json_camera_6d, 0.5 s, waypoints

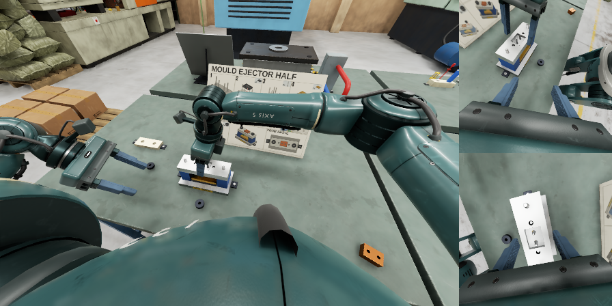R -76 30 476, -18 63 76, 23 -72 65, 68. L -239 63 392, 71 45 54, 4 74 -67, 68. Base. Head 13 48. Camera 1335, 0 -66 -75
{"right": {"position": [-0.076, 0.030, 0.476], "rotation": [-0.956, -0.292, 0.016, 0.232, -0.724, 0.650], "gripper": 0.068}, "left": {"position": [-0.239, 0.063, 0.392], "rotation": [0.707, -0.491, -0.509, 0.037, 0.745, -0.666], "gripper": 0.068}, "base": [0.000, 0.000, 0.000], "head": [0.221, 0.846]}

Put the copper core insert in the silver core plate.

{"right": {"position": [0.036, -0.034, 0.433], "rotation": [-0.815, -0.579, 0.009, 0.476, -0.662, 0.579], "gripper": 0.068}, "left": {"position": [-0.122, 0.071, 0.398], "rotation": [0.703, -0.422, -0.573, -0.093, 0.744, -0.661], "gripper": 0.052}, "base": [0.000, 0.000, 0.000], "head": [0.220, 0.846]}
